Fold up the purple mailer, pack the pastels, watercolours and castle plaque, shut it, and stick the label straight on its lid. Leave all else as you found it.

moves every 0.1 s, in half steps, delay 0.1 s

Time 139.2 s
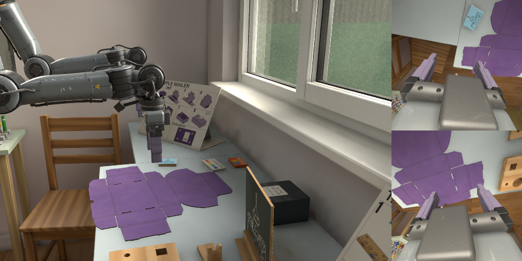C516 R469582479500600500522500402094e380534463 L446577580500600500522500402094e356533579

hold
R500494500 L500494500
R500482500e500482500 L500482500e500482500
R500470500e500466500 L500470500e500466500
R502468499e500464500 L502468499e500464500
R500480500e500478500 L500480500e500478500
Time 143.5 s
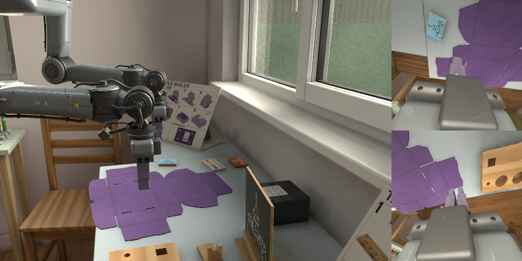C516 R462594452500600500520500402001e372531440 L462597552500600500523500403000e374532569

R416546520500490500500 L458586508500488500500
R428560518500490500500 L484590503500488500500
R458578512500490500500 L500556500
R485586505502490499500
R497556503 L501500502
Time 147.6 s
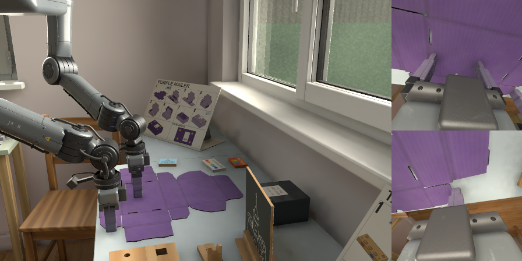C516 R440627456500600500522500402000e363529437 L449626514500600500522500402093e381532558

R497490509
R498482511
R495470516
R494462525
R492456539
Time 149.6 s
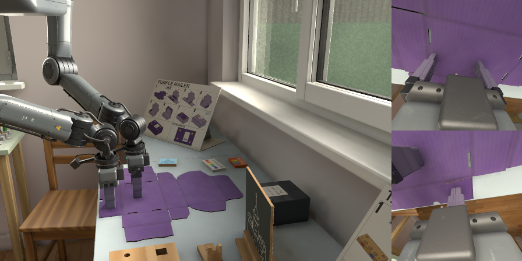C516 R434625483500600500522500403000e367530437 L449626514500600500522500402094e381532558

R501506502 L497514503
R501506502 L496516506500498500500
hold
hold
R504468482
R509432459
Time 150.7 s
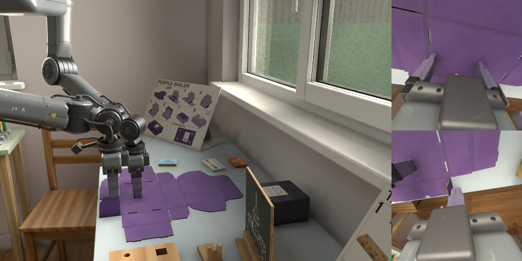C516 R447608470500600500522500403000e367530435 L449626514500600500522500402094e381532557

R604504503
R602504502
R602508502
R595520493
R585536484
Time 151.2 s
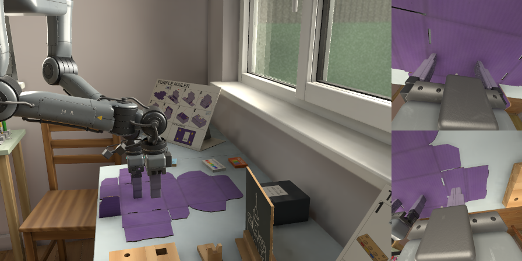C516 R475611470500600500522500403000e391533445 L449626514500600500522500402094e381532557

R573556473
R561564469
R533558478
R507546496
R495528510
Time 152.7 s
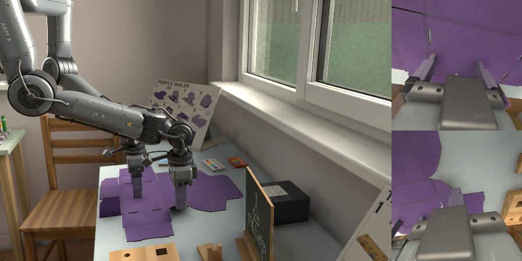C516 R486616472501600499522499402000e404532449 L449626514500600500522500403094e380532558

R476488591
R479510581
R485528568
R487544551
R492548532
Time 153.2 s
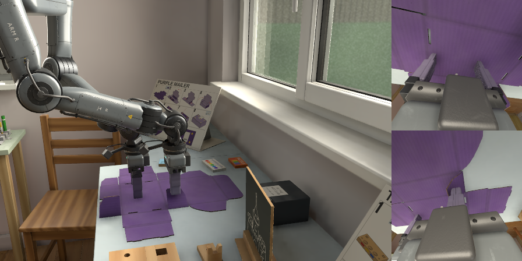C516 R481620492500600500522500403000e406530456 L449626514500600500522500403094e381532557

R494536515
R497522505
R497512499
R500500494
R503470478
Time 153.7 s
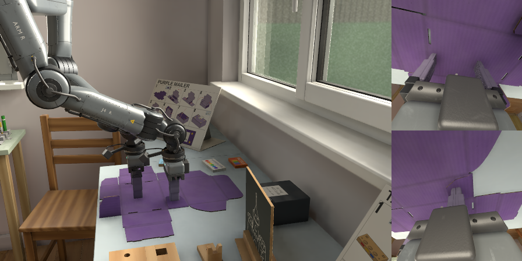C516 R481625494500600500522500403000e408530458 L449626514500600500522500403094e381532557

R509436457498500501500
R512422437
R515428432
R507456453
hold
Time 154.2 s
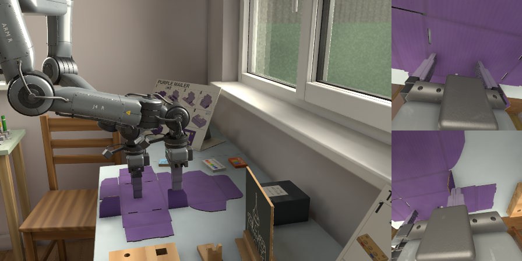C516 R484608481500600500522500403000e402532450 L449626514500600500522500403094e380532557

R497500499
hold
hold
R500500500
R496500501501500497540 L496512506
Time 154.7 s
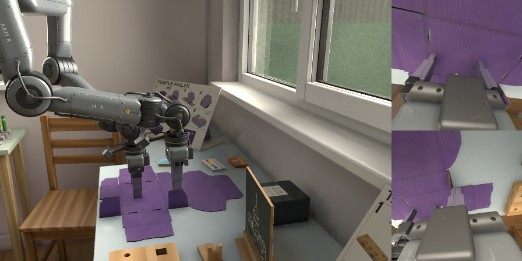C516 R484608480500600500522500403000e402532450 L449626514500600500522500403094e381532557

R465502510502500487540 L496488506
R427506522504500475540 L492460509500500500460
R405508530508500468540 L475462521498500501460
R406506529509500465540 L456486540500500500460
R412514527508500468540 L450502553
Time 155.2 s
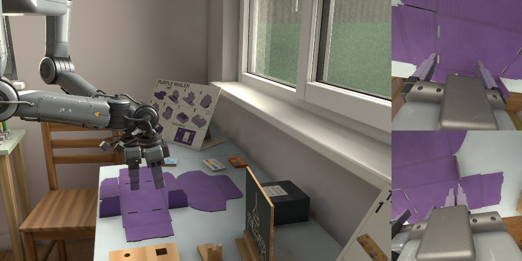C516 R466609486523597505522500402023e379533438 L444620519500600500523500403087e374532563

R422528526508500468540e426484462 L449504555500500500460
R451554517507500466540 L451504555500500500460
R479578507506500468540 L449506555500500500460
R498568501506498479540 L453506554500500500460
R503544501503498491540 L453504554500500500471
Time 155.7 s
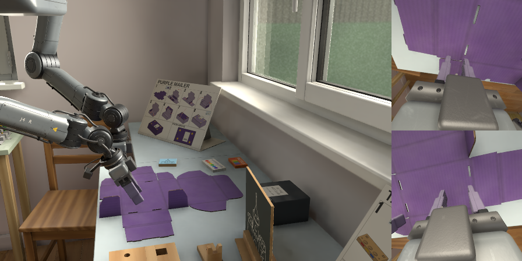C516 R455623489548587511523500403067e369530434 L430622534500600500523500403015e358527571

R502522499499500498527 L451504555
L450506553
L469520534
L491534510
L504526494
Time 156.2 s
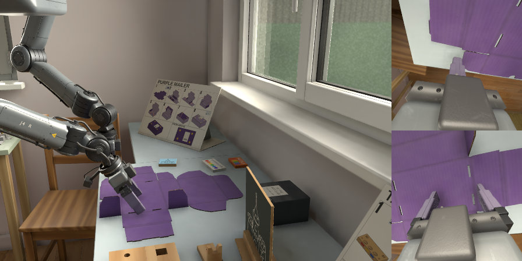C516 R455625489549586511522500403094e369530434 L420625543500600499522499402000e348523574

L504510486
L500502487
R497512505 L501500489
L500494487
L501484485
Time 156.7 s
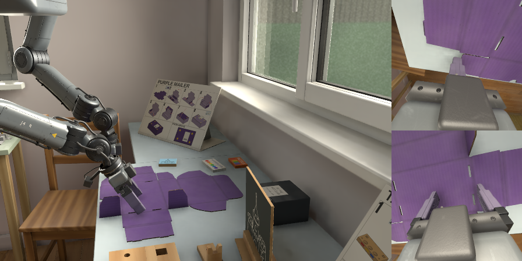C516 R455625489549587511522500403094e369530434 L421627542500600501523501403000e351524573

L502470480
L505460471
L507454458
L512454443
L518464427
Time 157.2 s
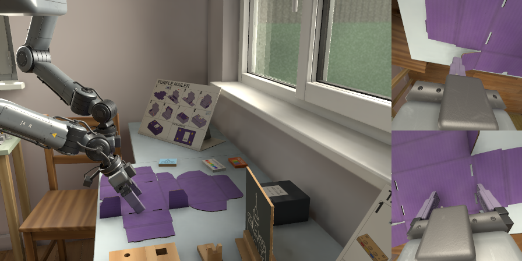C516 R455625489549587511523500403094e369530434 L422616537500600502523502403000e352524577

L521482411
L519510411
L516528427
L510542448
L506546468
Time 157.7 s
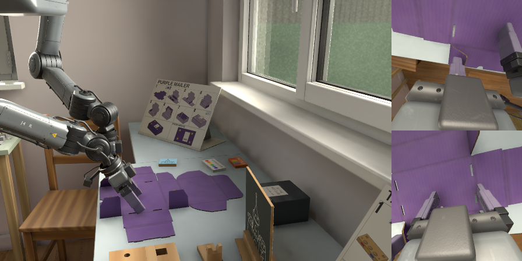C516 R455625489549587511523500403094e369530435 L427620516500600500522500403000e364530569

L502538487
L501524496
L500512500
L499502504
L496472520
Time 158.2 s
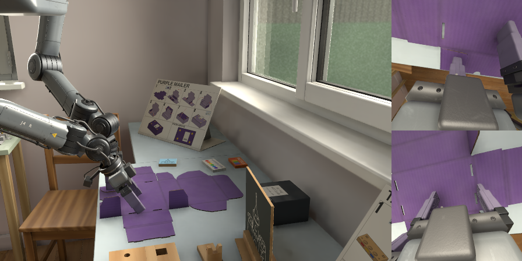C516 R455625489549586511523500403094e369530435 L427625514500600500522500403000e365530564

L491436543
L485422562
L486428572
L524456566
L570486552
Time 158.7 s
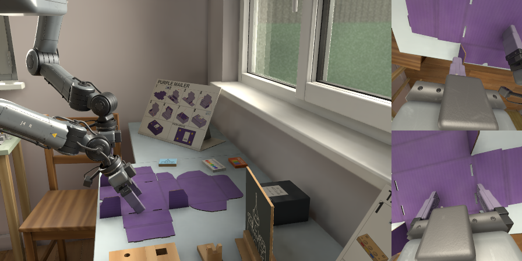C516 R455625489549586511523500403094e369530435 L425609528500600499522499403000e358527578

L596500541
L596502541
L594504542
L592506543
L584518548
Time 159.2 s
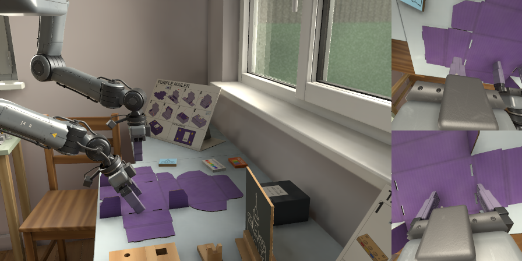C516 R455625489549587511523500403094e369530435 L450609540500600499522499403000e366530569

L572530550
L542524532
L515510512
L499502503
hold
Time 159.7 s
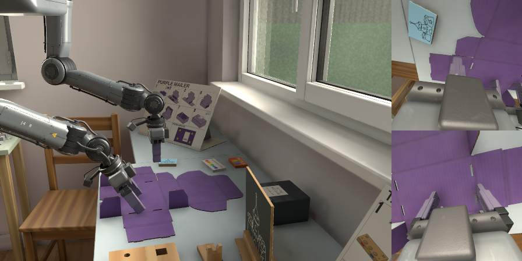C516 R455625489549587511523500403094e369530435 L463614548500600499522499403000e378533563

hold
hold
L517532526
L533560548
L525558536
L507544508
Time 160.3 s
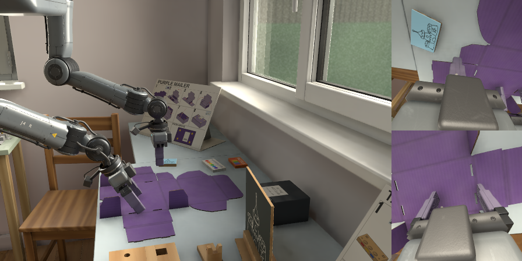C516 R455625489549587511523500403094e369530435 L466621553500600500522500403000e382533562

L501528489
L505510484
L504502486
L501500491
L502492489
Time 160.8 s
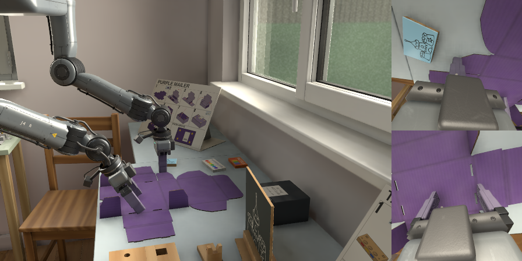C516 R455625489549587511523500403094e369530435 L468627553500600500523500403000e386533561

L502482487
L502470480
L504462473
L506456460
L509456444
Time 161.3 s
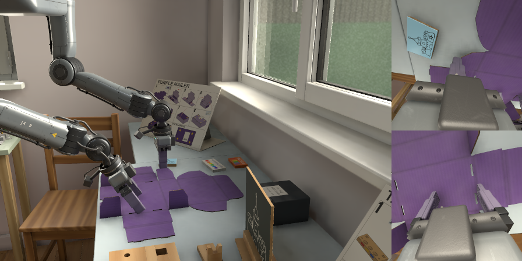C516 R455625489549587511522500403094e369530435 L468620551500600501523501403000e385533562

L512466424
L516486410
L517508418
L515528432
L511544450
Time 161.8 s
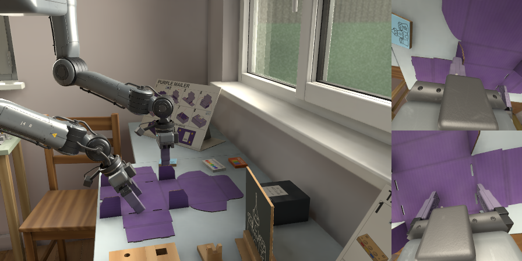C516 R455625489549586511522500403094e369530435 L473616531500600500522500403000e393533557

L504546469
L500536487
L499524496
hold
L497500505
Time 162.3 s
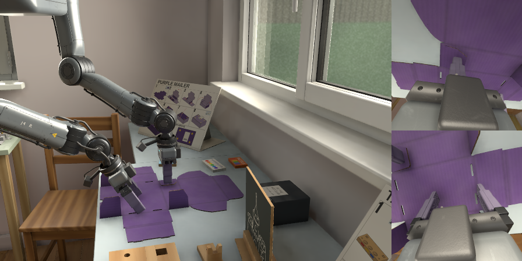C516 R455625489549586511522500403094e369530435 L474625525500600500522500403000e397532553

L495468523
L490434546
L486422564
R499504498498500501460 L485428568501500502530
R499468498498500501460 L497456541499500509500
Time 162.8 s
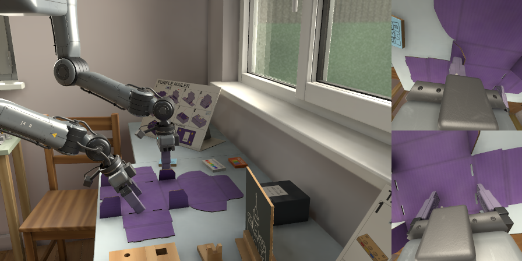C516 R455625489549586511522500403094e369530435 L471612535500600500522499403000e387533561

R497428499500500500460 L511482507498500518500
R491418492504500486500 L520492485496500520500
R480434490506500473460 L518494485496500518500
R462454487506500468466 L506498494498500511500
R456466481507500466500 L502500499499500504500
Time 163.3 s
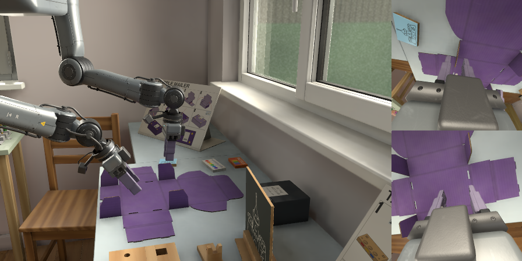C516 R453610488557581513522500402054e361527428 L474607537487599497522500403030e396533557

R450480470507500466500
R446492465507500466500 L500500500
R446498465507500466500
R448500465507500466500
R448500465507500466500
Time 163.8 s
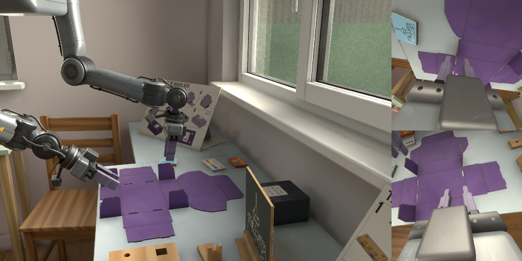C516 R438605480581556518522500403030e348518418 L474607536485599496522500403030e397532557

R448502465507500466500
R451510468507500466500
R459522472507500466500
R480538484506500466500
R501548496504500469500
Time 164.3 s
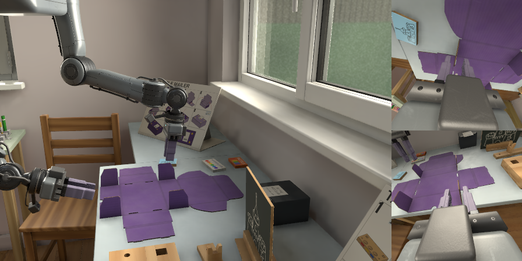C516 R425608471594526522522500403030e347520428 L474607536485599496522500403030e397532557

R506536504504500482500
R499514504502500493500
hold
hold
R516512499 L499526498497500516500
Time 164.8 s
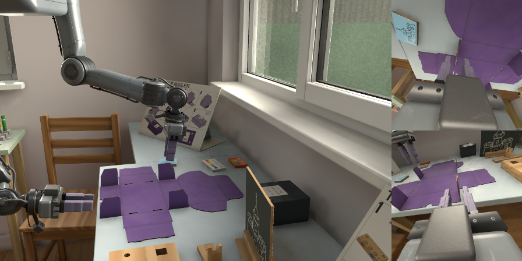C516 R425614471597514522522499403030e353525438 L474607536485599496522500403030e397532557

R532524500501498502500 L497550497493498530500
R547520503 L500552494491498535500
R546512506500500500470 L499544496491500537470
R535506509 L498528501493500536500
R526504508 L500510500494500532500
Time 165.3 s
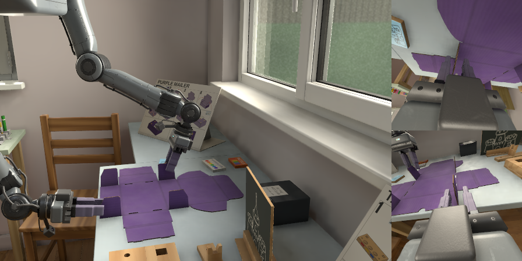C516 R434618472596514523523500403030e361528441 L474618536458590490523500403030e421525551

L499502498494500521500
L497500499
hold
hold
hold
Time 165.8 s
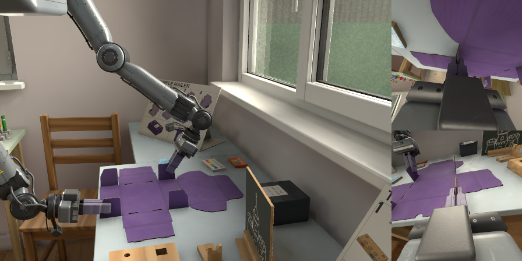C516 R437618472596514523523500403006e362529441 L474619536447584487523500403006e429521551

hold
hold
R508498499496500514500 L496498501505500484500
R513494500493500530500 L492492501509500470500
R506492500491500537500 L481490494507500466500
R508492504491500537500 L485490492507500464500
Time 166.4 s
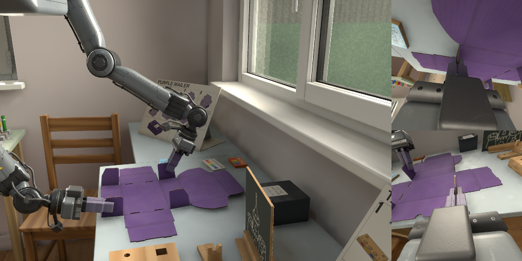C516 R438618472593529522523499403006e356525428 L473618536460591490523500403006e412529551

R515492508494500538500 L489490498508500461500
R517492507494498538500 L486492496508500461500
R515494506493498536500 L483494493507502464500
R517496507493500536500 L483494493507502464500
R522496508493502536500 L483496493507500464500
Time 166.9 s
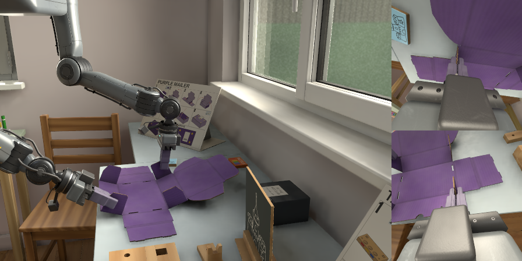C516 R441616473577561518524499403006e355521416 L469615535494600499524501403006e388533559

R522496508493502536500 L483498493507502464500e437498532
R522500508493500536500 L480498492507502464500
R523502505493500536500 L480502490507502464500
R523502507493502536500 L480504492507502464500
R523502505493504536500 L480508492507502464500
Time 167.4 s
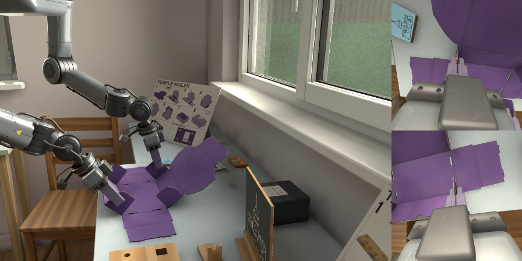C516 R444615474554584513524499403005e359523415 L466614534526596507524501403006e377532567

R521504506493502536500 L480510492507502466500
R521504506493502534500 L478514492507504466500
R521506506493502534500 L481516494507504464500
R521510506493504536500 L481520494507504464500
R520510504491504537500 L485522494507504466500
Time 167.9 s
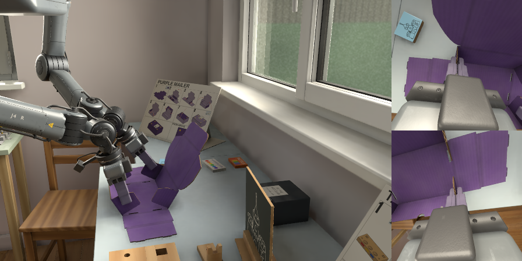C516 R448616475521598505525500403005e368528424 L461613533558580515525500403006e368531571

R518512504491502535500 L489524498507502466500
R518514502491502535500 L493524498509502463500
R516514503493502534519 L497522499509504463500
R508514504496502525500 L503518503507504477500
L506514504
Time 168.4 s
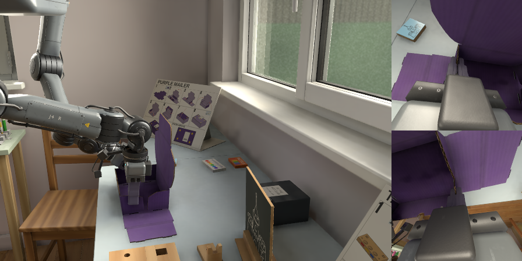C516 R453618476485599496524500403002e384533443 L456617531582553519523499403006e367531563

L506512504
hold
hold
hold
hold
hold
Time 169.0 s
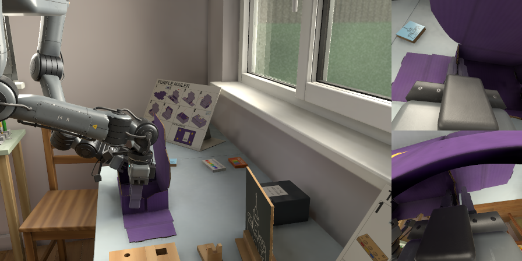C516 R453619476483599496523500403024e385533443 L456617531583552519523499403006e367531562

R497456499
R500420494500500500476
R525440475501500496500
R557478456500500494500
R565502442501500491500
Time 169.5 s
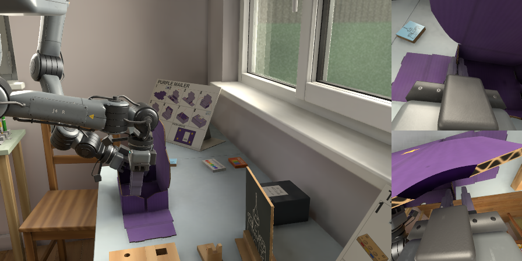C516 R458608471486599496523500403010e383533442 L456617531583552519523499403006e367531562

R561514437501498491500
R547526432501498491500
R542532429501500491500
R535538429501498491500
R538538430501498491500
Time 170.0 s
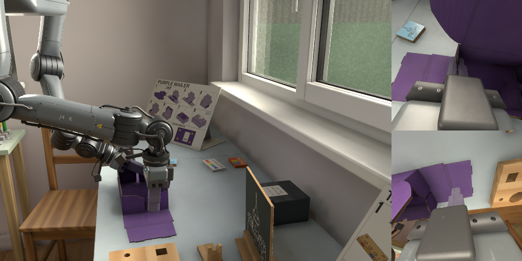C516 R471615453494600498525500403000e389533440 L456617531583552519523499403006e367531562

R538542432503500491500
R535546440501500491500
R520542466
R506534492
R496520512
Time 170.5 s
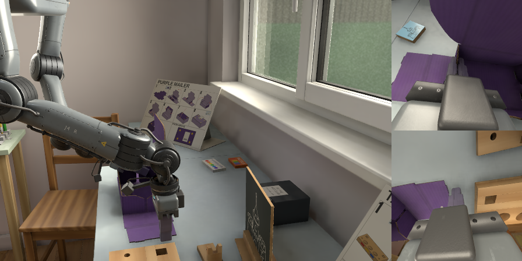C516 R478626441499600499525500403000e397533437 L456617531583553519523499403006e367531562

R496508520
R498500518
R498498513504498499500
R499490509508500493500
R499484509511500488500
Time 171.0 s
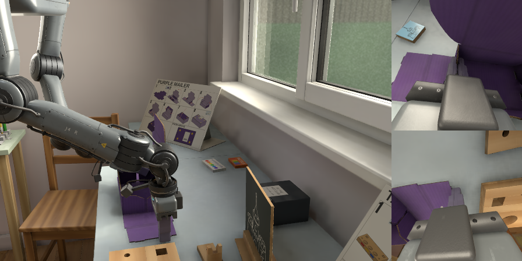C516 R477626444502600501525501403000e394533438 L456617531583553520523499403006e367531562

R499488509508500491500e479500494
Re499498473
Re508496461
Re513494458
Re517494456
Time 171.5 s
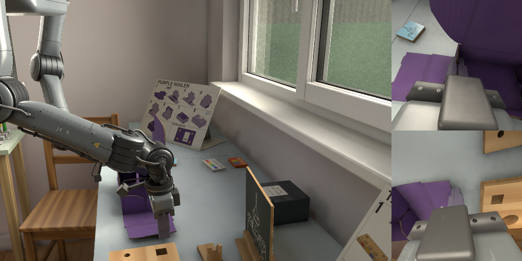C516 R477625444506600504525502403000e394532431 L456617531583553520523499403006e367530562

R500500506502498499540e519492458
R499490509513500496540e501494472
R496476514528502489540e478498486
R492462528535502486540
R489452544537502485540
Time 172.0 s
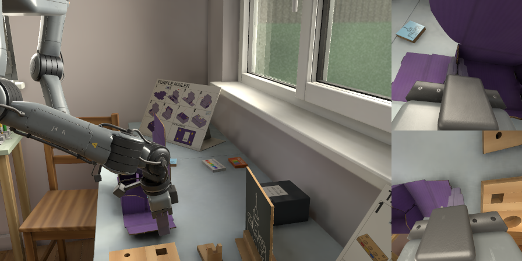C516 R477619444513597519524516404012e392531424 L456617531583553520524499403006e367530562

R483472563539504489540
R482502567539504491529
R487500549539506489500
R488486540537508490500
R489484542537510490500
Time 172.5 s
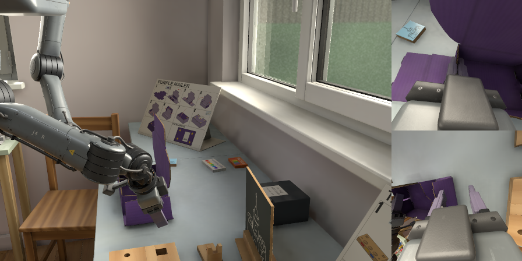C516 R473615459524583550522546414056e385532430 L456617531583553519523499403006e367530562

R489490542537510492500
R489496542535510492500
R489498537534512493500
R492500526524510496500
R498502511510504499500
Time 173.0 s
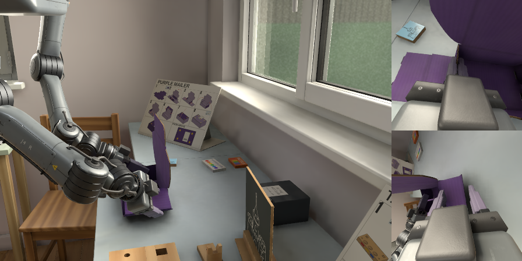C516 R470613468535563569518568429056e383532434 L456617531583553519523499403006e367530562

R503500501
hold
hold
R505504496497498499506
R506506494497498499511
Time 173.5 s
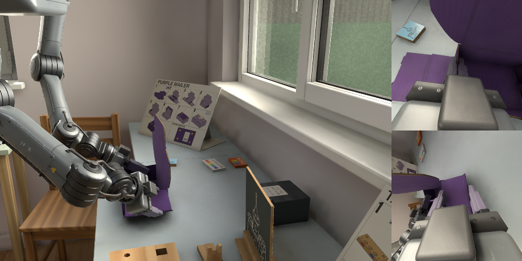C516 R470614468535562570518569430056e384533434 L456617531583553519523499403006e367530562

R506504494497500499500
hold
hold
hold
hold
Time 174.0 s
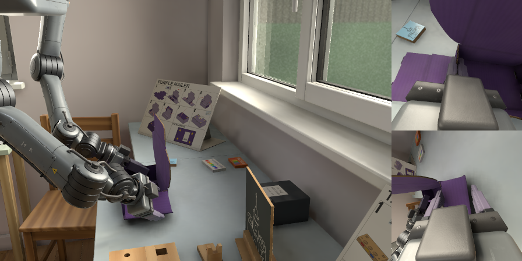C516 R471614467536562569519568429067e385533433 L456617531583553519523499403006e367530562

R499502503503500501500
R498508507516500503500
R498512511527500506500
R501506508520502504500
R501502504507500502500
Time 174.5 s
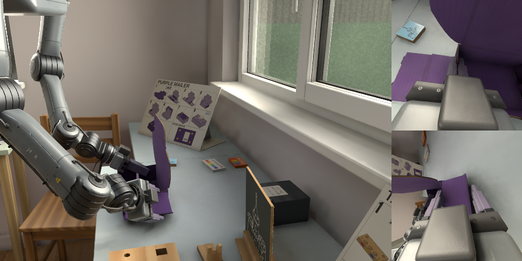C516 R470616469534554577516577439067e391532431 L456617531583553519523500403006e367530562

hold
R502500499500500500481
hold
hold
hold
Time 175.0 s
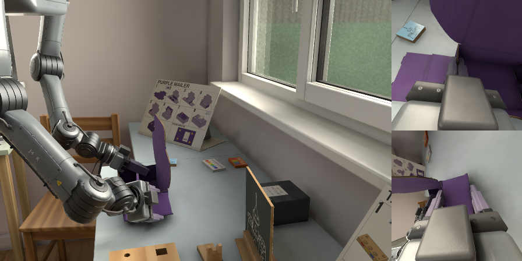C516 R470616469534553578516578440062e393532430 L456617531583553519523499403006e367530562

hold
hold
R499490504498500501518
R498482507498500501524
R499488504
hold
